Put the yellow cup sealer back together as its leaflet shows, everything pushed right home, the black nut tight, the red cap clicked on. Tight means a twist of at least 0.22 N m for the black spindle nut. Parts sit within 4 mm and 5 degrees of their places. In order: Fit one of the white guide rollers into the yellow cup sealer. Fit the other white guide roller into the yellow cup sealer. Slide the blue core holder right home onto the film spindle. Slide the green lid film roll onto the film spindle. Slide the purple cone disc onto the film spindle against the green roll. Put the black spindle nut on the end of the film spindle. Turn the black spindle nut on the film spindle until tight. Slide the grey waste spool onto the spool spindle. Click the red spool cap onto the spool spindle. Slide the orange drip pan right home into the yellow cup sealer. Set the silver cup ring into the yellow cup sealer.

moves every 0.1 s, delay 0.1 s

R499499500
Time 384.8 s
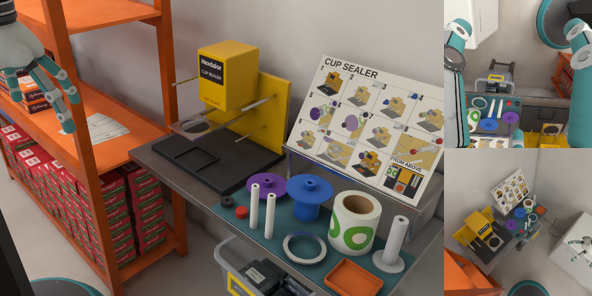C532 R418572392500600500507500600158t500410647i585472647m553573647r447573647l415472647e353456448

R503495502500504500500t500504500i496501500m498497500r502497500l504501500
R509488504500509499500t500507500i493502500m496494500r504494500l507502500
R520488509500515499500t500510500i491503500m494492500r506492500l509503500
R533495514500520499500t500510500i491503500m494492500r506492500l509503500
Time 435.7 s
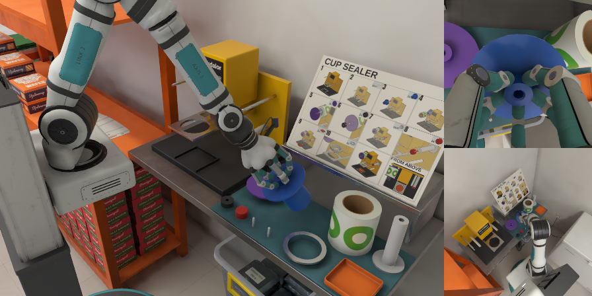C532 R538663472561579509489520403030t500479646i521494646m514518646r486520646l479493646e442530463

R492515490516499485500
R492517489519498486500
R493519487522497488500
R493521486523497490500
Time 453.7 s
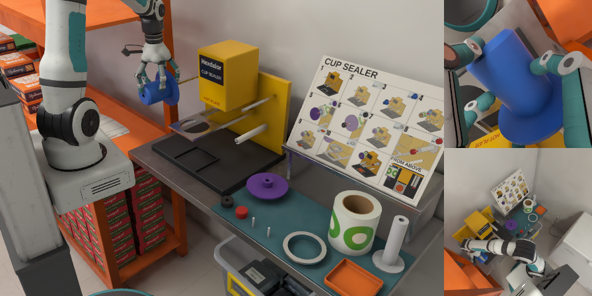C532 R442635573500600499572500569103t500429646i537485644m532543647r469544647l464486644e414526486

R505498503
hold
R501498500
R500498499
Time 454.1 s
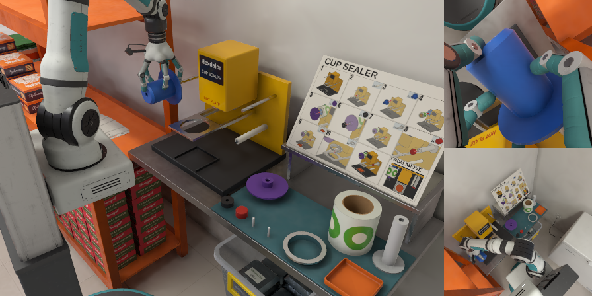C532 R444635575500600500572500569103t500429646i537485644m532543647r469544647l464486644e415527487

hold
hold
hold
R500498498
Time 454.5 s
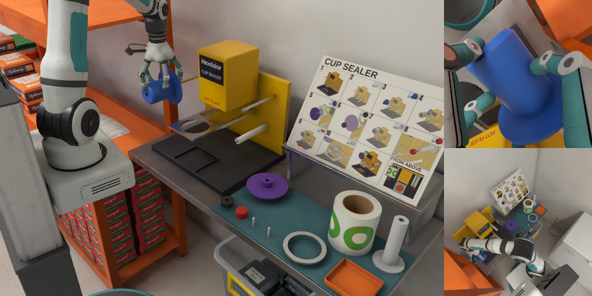C532 R444635575500600500572500569103t500429646i537485644m532543647r469544647l464486644e415527488

hold
R500498498
R500498498
hold
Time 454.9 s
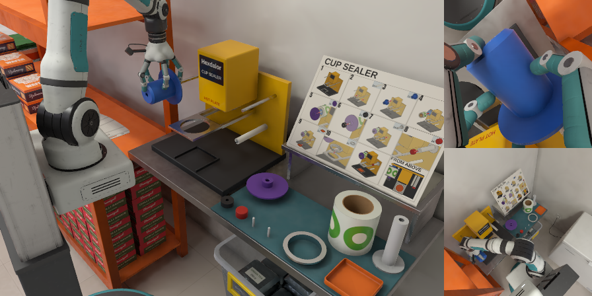C532 R444635575500600500572500569103t500429646i537485644m532543647r469544647l464486644e415527487

hold
hold
hold
R513498511
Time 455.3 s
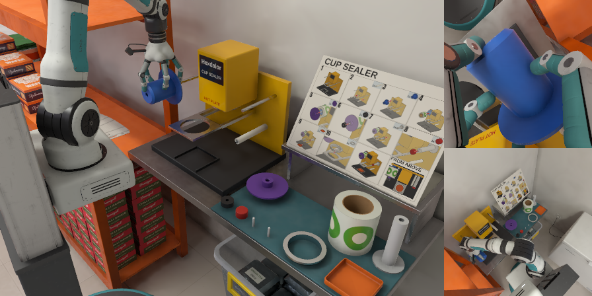C532 R444635575500600500572500569103t500429646i537485644m532543647r469544647l464486644e415527487

R526498524
R532499529
R532499528
R531499527
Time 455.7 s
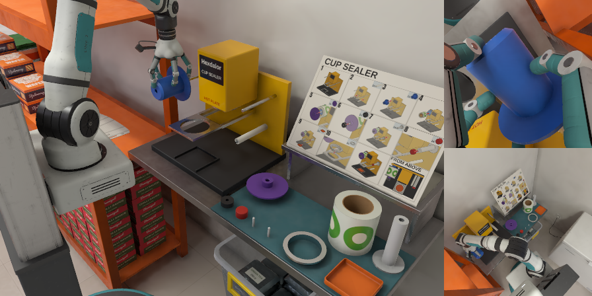C532 R453635584500600500572500569103t500428646i537485644m533542647r470543647l464486644e419531496

R531499527
R532499527
R531499527500500499500
R525499521
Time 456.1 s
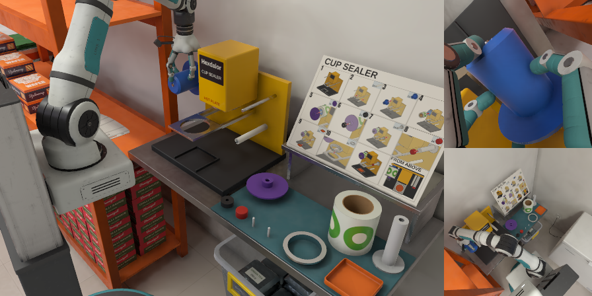C532 R467635597499600500572501569103t500428646i538485644m533542647r470543647l465486644e427539508

R518499514t500527499i483502494m497486497r502483496l517500493
R509499506t500509500i494500498m500495499r500494499l506500498
R503499500t500499500i501500500m501500500r499500500l499500500
Rm501500500r499500500
